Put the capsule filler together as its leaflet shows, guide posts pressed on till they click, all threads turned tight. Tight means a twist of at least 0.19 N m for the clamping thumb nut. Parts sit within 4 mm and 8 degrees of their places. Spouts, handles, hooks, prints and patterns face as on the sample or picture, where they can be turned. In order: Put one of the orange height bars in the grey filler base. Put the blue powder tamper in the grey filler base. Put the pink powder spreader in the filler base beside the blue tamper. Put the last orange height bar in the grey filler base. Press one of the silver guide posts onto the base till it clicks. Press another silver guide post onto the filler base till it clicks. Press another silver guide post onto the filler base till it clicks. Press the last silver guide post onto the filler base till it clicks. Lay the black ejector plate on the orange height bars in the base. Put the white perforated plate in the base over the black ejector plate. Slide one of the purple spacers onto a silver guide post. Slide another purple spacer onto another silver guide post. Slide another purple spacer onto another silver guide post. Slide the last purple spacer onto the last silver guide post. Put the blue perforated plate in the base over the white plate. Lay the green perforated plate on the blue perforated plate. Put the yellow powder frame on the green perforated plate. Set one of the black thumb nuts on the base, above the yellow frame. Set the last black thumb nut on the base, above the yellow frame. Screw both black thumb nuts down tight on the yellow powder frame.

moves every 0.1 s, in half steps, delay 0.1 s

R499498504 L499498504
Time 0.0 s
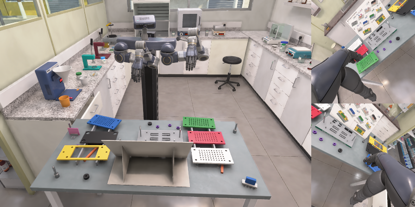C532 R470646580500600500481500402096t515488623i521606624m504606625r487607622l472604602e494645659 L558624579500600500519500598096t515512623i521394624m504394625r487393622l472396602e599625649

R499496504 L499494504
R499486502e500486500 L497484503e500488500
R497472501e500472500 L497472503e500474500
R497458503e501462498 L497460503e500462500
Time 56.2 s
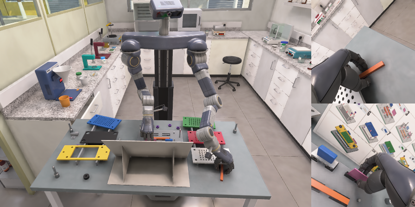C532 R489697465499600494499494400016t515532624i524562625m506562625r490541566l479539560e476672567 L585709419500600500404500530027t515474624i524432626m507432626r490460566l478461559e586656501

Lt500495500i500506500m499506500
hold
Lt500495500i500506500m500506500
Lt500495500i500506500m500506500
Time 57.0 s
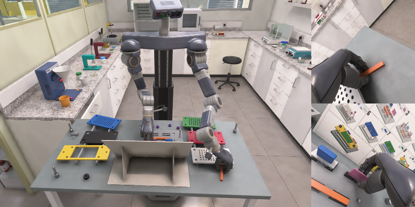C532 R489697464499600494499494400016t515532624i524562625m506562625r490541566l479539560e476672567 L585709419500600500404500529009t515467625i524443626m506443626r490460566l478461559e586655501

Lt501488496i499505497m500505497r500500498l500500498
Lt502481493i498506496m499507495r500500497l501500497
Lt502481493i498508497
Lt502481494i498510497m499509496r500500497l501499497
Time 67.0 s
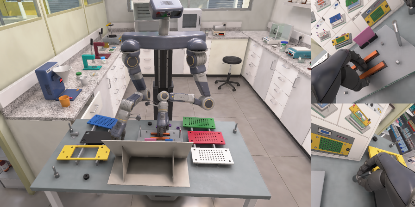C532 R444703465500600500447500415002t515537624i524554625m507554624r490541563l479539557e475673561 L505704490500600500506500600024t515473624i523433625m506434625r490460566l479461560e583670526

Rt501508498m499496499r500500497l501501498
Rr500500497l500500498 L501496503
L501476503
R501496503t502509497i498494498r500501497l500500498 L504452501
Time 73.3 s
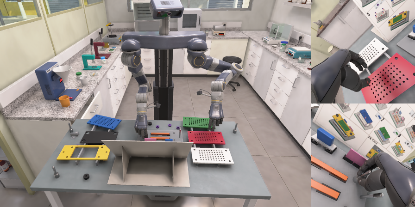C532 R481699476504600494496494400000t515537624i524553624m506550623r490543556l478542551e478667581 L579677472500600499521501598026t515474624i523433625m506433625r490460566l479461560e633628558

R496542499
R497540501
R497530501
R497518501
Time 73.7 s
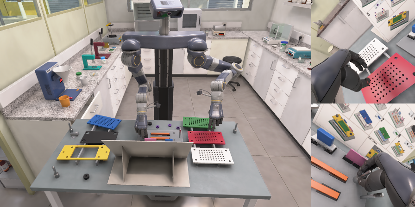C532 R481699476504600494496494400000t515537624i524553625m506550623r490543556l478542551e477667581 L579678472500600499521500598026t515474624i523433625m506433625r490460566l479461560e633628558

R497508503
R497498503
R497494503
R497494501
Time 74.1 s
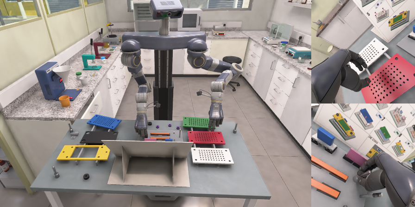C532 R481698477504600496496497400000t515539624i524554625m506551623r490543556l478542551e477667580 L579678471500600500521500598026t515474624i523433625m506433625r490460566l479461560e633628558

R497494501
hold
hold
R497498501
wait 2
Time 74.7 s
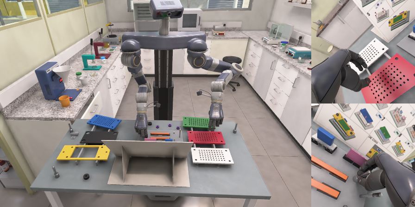C532 R481698477504600496496496400000t515539624i524554625m506551623r490543556l478542551e477667580 L579678471500600500521500598026t515474624i523433625m506433625r490460566l479461560e633628558

Rt501512496i498491497
R497498501t501507498i499495499m500498499 L501500503500498500500
R497496501t500501500i500499500m500499500 L508500507500490500500
Rt500499500i500502500m500501500 L517502513500482500500
R497496501t500498500i500503500m500503500 L524504517500474500500e490512533
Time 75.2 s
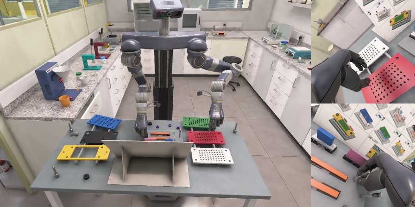C532 R481698477504600496496496400001t515537624i525554626m506551624r490543556l478542551e477667580 L581678472500600500516500599026t515474624i523433625m506433625r490460566l479461560e632629561

Rt500497499i500504499m500504499 L528506521500468500500e495500532
Rt500495499i500507499m500509500r500499501l500499501 L532504522500466500500e498490529
R499492504t500491500i499509500m500512501r500499502 L534506523501464498500e500488523
R497472503t500494501m500510502r500498506l501498505 L534506523500464500500e502478518
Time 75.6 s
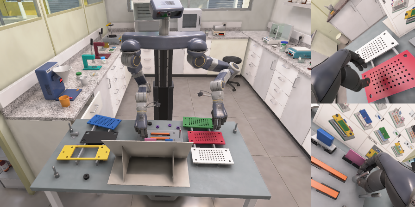C532 R481697477504600496496496400011t515533624i525560625m506557623r490542556l478541551e477668580 L588679476500600500492500600026t515474624i523433625m506433625r490460566l479461560e631628568

R485450501t500496501m500506502r500499504l501499503 L535506521500464500500e510466512
R462438499500502500500i500502500m500503501r500497504l501499506 L535506521501464498500e516460504
R439442499502504501500r500498503 L533506521501464498500e515462499
R413464498503506499500r500499503l500499504 L533506521500466500500e508470501
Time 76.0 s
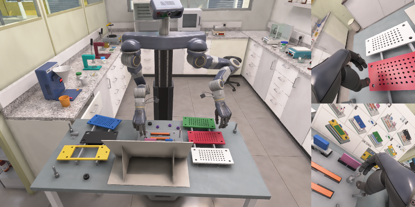C532 R476686476503600496495496400024t515527625i524566625m506566625r490540562l479540556e473671573 L596681480500600500465500594026t515474624i523433625m506433625r490460566l479461560e633620569

R397486496501508498500r500500502l500500502 L535506521500464500500e508476503
R391496494500508500500r500500502 L534504523500464500500e504480500
R393498495501508503500r500500502 L534504523500464500500e503484497
R393500497502508501500r500501501 L534506523501464498500e505488498
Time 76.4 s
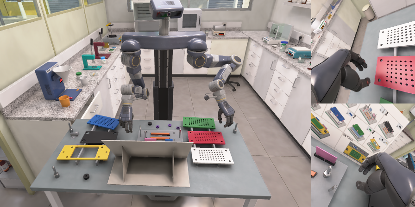C532 R454683475503600497489497401025t515527625i524566625m506566625r490539565l478539559e470673564 L604682485500600500441500581026t515474624i523433625m506433625r490460566l479461560e634616570

R393502497502508501500r500501501 L534506523501464498500e505488493
R393502497502508501500 L535506521500466500500e505480491
R393502501500508500500 L535506521500466500500e506480489
R393500507499508502500 L534506523500464500500e507480488
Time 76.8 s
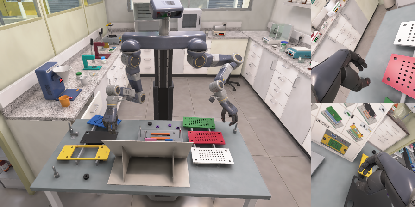C532 R430683474503600498483498401025t515527625i524566625m506566625r490540566l478539559e461675555 L612684489500600499422500562026t515474624i523433625m506433625r490460566l479461560e635612568

R393502514501508503500 L534506523500464500500e506482485
R395502519501508503500 L537506522502464501500e506482485
R397504526502508501500m500501500 L537506522502464501500e505480481
R398504533500508500500 L534506523500464500500e505478481
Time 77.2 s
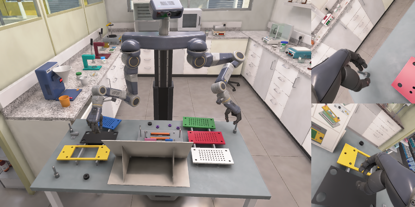C532 R407684477502600498478499403025t515527625i524566625m506566625r490540566l478539559e451675549 L620685494500600500408500538026t515474624i523433625m506433625r490460566l479461560e637608566

R402504541499508502500 L534506523501466498500e506478483
R404504548501508503500 L533504521500468500500e505478487
R407506551502508501500 L531504520500470500500e502484488
R408506554502508501500 L522504515500476500500e501496492
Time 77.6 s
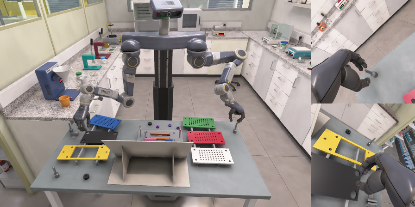C532 R385685485502600499472499404025t515527625i524566625m506567625r490540566l478539559e442673547 L627687498500600500401500513026t515474624i523433625m506433625r490460566l479461560e638603563

R409506556501508503500t500499500i500501500 L516502510500486500500e500500500
R410506559499508502500 L506500507500494500500
R413506557500506500500
R416506554502506501500
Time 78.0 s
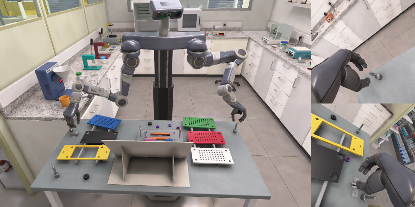C532 R365686497501600499466500406026t515526625i524567625m506567625r490540566l478539559e432671547 L630687500500600500400500504026t515474624i523433625m506433625r490460566l479461560e638603563

R424504549501506503500
R441502538501506503500
R461502524
R483502513
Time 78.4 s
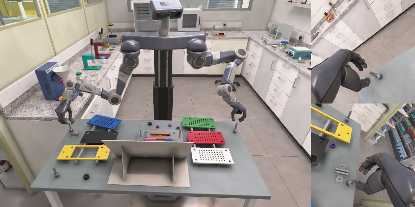C532 R350688507501600500463500407026t515526625i524567625m506567625r490540566l478539559e424667547 L630687500500600500400500504026t515474624i523433625m506433625r490460566l479461560e638603563

hold
hold
R502498501
hold
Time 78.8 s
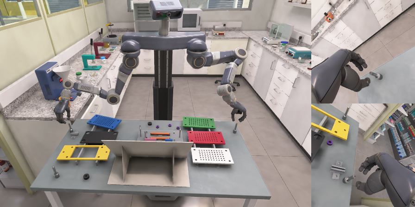C532 R349688507500600500463500407026t515526625i524567625m506567625r490540566l478539559e423667547 L630687500500600500400500504026t515474624i523433625m506433625r490460566l479461560e638603563

R502500501 L502500501
R504500500 L504500501
hold
hold
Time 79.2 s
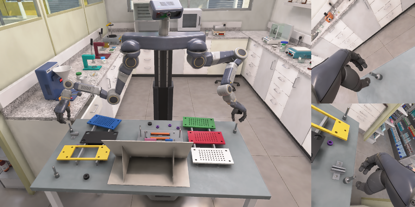C532 R350688507500600500463500407026t515526625i524567625m506567625r490540566l478539559e424667547 L630688500500600500400500504026t515474624i523433625m506433625r490460566l479461560e638603563

hold
R510518502500502500500
R519538501
R515550499
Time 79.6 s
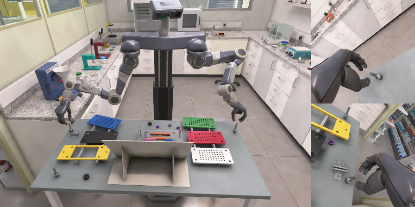C532 R352692507501600500462501408026t515526625i524567625m506567625r490540566l478539559e427669547 L630687500500600500400500504026t515474624i523433625m506433625r490460566l479461560e638603563

R506554502
R501550503
R499536502
R499518502
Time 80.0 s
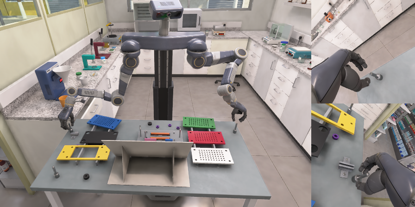C532 R352702507501600500462501408026t515526625i524567625m506567625r490540566l478539559e431670548 L630688500500600500400500504026t515474624i523433625m506433625r490460566l479461560e638603563

hold
hold
Rt500505500i500497500m500496500
Rt500506500i500496500m500495500
Rt500506500i500496500m500495500
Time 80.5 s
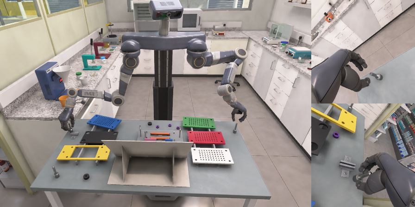C532 R352703507500600500462500408021t515530625i524565625m506564625r490540566l478539559e431670548 L630688500500600500400500504026t515474624i523433625m506433625r490460566l479461560e638603563

Rt500505500i500496500m500495500
Rt500505500i500496500m500495500
Rt500505500i500496500m500495500
Rt500505500i500496500m500494500
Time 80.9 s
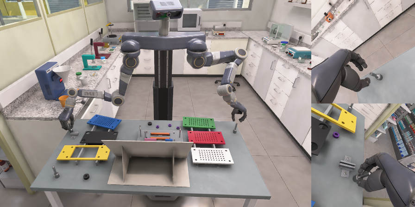C532 R352703507500600500462501408009t515535625i524560625m506558626r490540566l478539559e431670548 L630688500500600500400500504026t515474624i523433625m506433625r490460566l479461560e638603563

Rt500505500i500496500m500497500
Ri500495500m500501500
Rt500501499i500495500
Ri500495500
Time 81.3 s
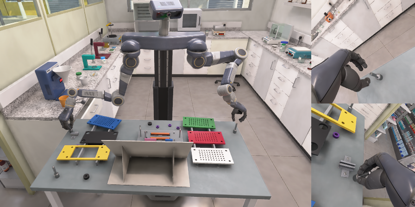C532 R352703507500600500462500408004t515538625i524556626m506558626r490540566l478539559e431670548 L630688500500600500400500504026t515474624i523433625m506433625r490460566l479461560e638603563

Rt500507498i499499499m500496499
Rt501512497i498497498m500494498r500500498l501500498
Ri499498498r500500497
Rt501511497i499496499m500494498l501500497
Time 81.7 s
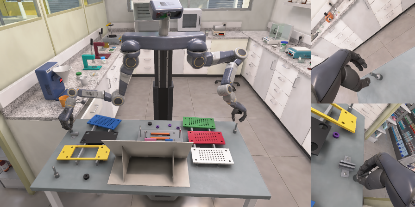C532 R352703507500600500462500408001t515540625i524556625m507557626r490540564l479539558e431670548 L630688500500600500400500504026t515474624i523433625m506433625r490460566l479461560e638603563

Ri499495498m499494497r500500497
Rr500500497l501500498
Rt500510496l500500498
Rr500500497l500500498
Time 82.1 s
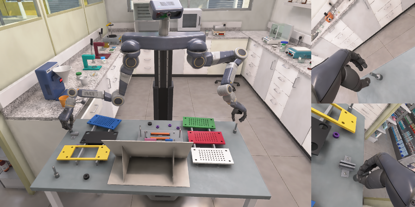C532 R352703507500600500462501408000t516540625i524555625m506556625r490540561l479539555e431670548 L630688500500600500400500504026t515474624i523433625m506433625r490460566l479461560e638603563

R501496503
R501478503r500501497l500501498
R504454501e490492505
R515428499500498500500
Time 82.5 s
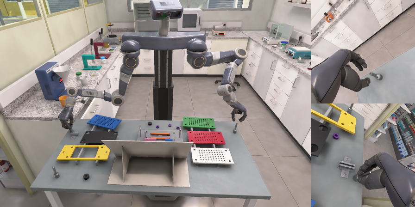C532 R353698507500600500462501408000t516541624i524555625m506556625r490540558l479540553e430670548 L630687500500600500400500504026t515474624i523433625m506433625r490460566l479461560e638603563

R534416495500496500500t499511497r499501498l500501498
R559426490498492499500t499513496i499495498m500494497
R582446485498490499500t500514495i499494498m500493497r500501499
R598468483500488500500t500514495m500492497r500502499
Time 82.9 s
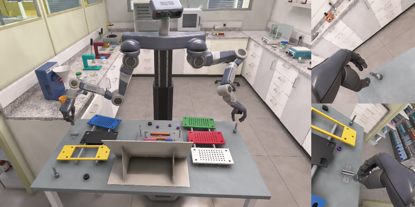C532 R365683505500600500467500406000t515541624i524555625m506557625r490541556l478541551e433671548 L630688500500600500400500504026t515474624i523433625m506433625r490460566l479461560e638603563

R602484482500488500500m500491496
R605492481501488498500
R605492481501488498500
R602492482501488498500
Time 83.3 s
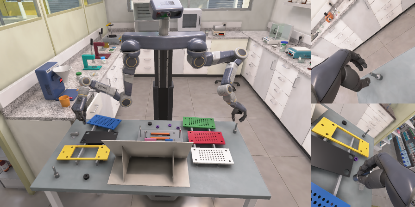C532 R388680500500600500475500403000t515542624i524554625m506557626r490543556l478541551e447675549 L630688500500600500400500504026t515474624i523433625m506433625r490460566l479461560e638603563

R602492482498488499500
R602492482498486499500
R602490482501486498500
R602490482501488498500
